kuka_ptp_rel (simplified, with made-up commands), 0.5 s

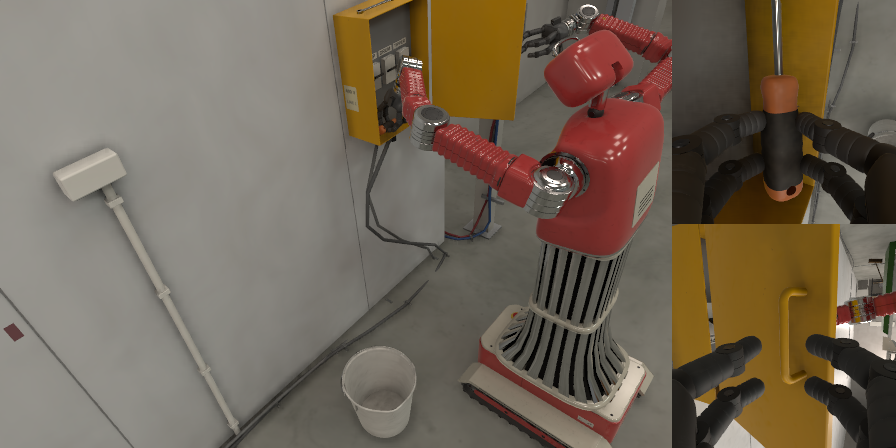R joints 75 100 -48 106 -13 63 27, 431 -367 1206, 41 89 -17, -91 42 -1, 32, tips 18 -24 147, 18 24 147, -18 24 147, -18 -24 146. L joints 110 4 -91 52 -100 86 -132, 728 32 1023, 39 7 -92, -92 0 -40, 19, tips 19 15 145, 18 -20 146, -18 -21 146, -18 20 146. Torso joints 339. Camera -312 1195 1805, 62 -50 -61, -70 -70 -14

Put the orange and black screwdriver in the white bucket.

R: GRIP(32.0)
L: PTP_REL {A1 0.44, A2 0.24, A3 0.17, A4 0.55, A5 0.19, A6 0.47, A7 0.23}
L: GRIP(4.1)
